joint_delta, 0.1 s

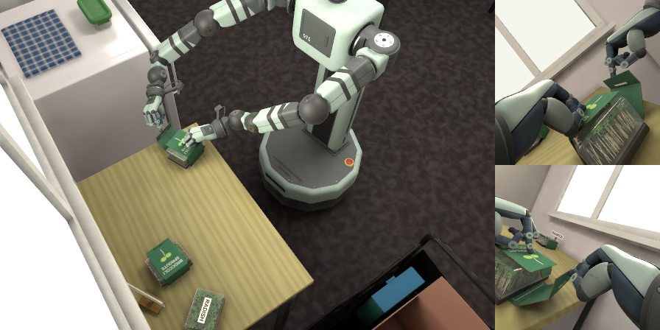R joints 80 24 8 27 -66 -2 -11, 680 -202 72, 28 66 -69, 75 30 59, 0, tips 18 37 68, 14 41 105, 5 37 63, -9 34 55. L joints 85 3 52 73 -15 49 -57, 652 -97 66, 59 -36 -72, -74 11 -66, 0, tips 18 -37 67, 14 -42 105, 5 -37 62, -8 -34 55. Torso joints 680. Base. Camera 1060 657 1297, -35 -38 -86, -73 68 0

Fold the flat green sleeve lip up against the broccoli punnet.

R413510670405542372522500t500500500i500498500m500499500r500500500 L499509500509480501495500t500500500i499496500m500501501r500500500 T501 B500500500
